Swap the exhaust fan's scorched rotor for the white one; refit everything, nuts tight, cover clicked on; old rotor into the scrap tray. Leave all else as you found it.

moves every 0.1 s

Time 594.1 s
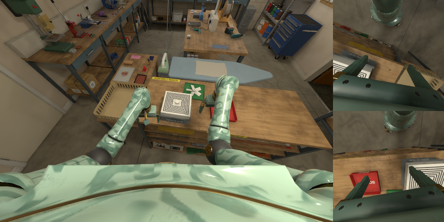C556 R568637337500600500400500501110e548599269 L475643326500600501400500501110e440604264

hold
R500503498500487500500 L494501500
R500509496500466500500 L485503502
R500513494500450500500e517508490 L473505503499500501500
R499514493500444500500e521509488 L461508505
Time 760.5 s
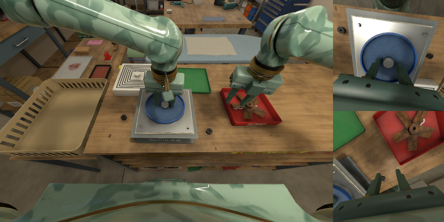C556 R562578307500600500595500470040e625532272 L500580309500600500401500513040e432501299

R470527473 L466481499
R470528474 L453487500
R472528475 L448494499
R480524481 L446500499
R488519487 L446504499
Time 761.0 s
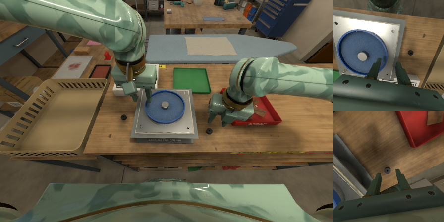C556 R548592295500600500595500470040e619539279 L477574309500600500401500513040e410499292

R494511494 L448512500
L452521500
L461533499
L472541499
L483538499
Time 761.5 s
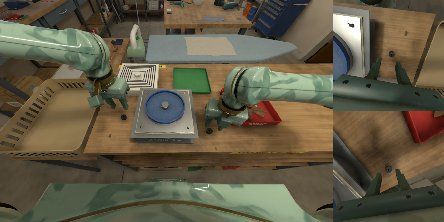C556 R546595293500600500595500470040e618541280 L457585309500600500401500513040e391511285

L491529500
L496516500
hold
hold
L500499499
R500501499 L500500499
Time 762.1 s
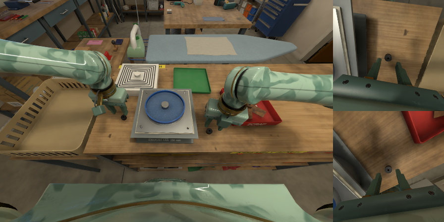C556 R546595293500600500595500470040e618541280 L453595309500600500401500513040e390516285

R499508499 L500508500
R499516498 L501516500
R499519499 L501520500
R500518499 L501518500
R500516499e499515496 L500516499
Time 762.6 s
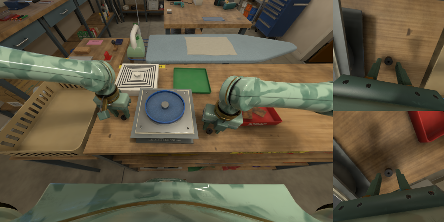C556 R546603293500600500595500470040e617546280 L453603310500600500401500513040e391520287

R500514499 L500514499
R500509500 L500508499
hold
hold
R500499499
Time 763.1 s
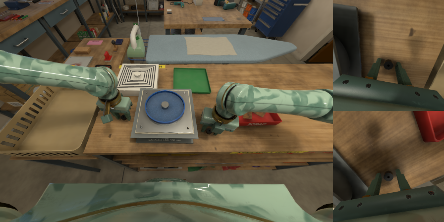C556 R546607293500600500595500470040e617550279 L453607310500600500401500513040e391522288

R500499499500500500460 L500500500500500500460
hold
hold
hold
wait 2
R500485500 L500486500
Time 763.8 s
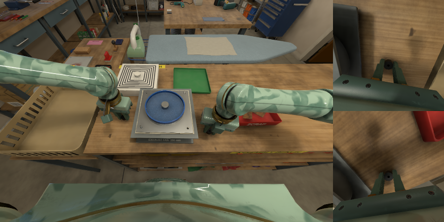C556 R546607293500600500595500470023e617550279 L453607310500600500401500513023e391522288

R499470501500497500500 L501471499500499500500
R495459506500482500500 L505458496501495500500
R491456512500465500500 L509452492500490500500
R487455519500456500500 L515451488500487500500
R485457523500455500500 L520453485499487500500
